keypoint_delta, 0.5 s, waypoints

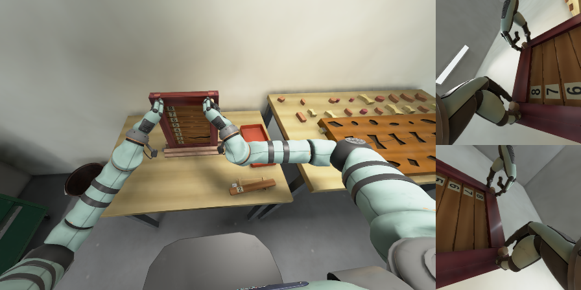R -16 319 423, -8 0 100, -70 -71 -5, 15, tips 13 20 104, 13 58 106, 5 36 63. L -203 318 408, -8 0 100, -71 71 -6, 14, tips 12 -21 105, 13 -59 105, 5 -37 63. Base. Camera 1344, 1 80 60, 100 -2 0

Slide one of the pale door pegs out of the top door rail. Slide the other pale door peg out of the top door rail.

R500500500491491499509509501t500508500i501489500m500500500 L500500500510490500491510499t500491500i500510500m500500500 B500500500
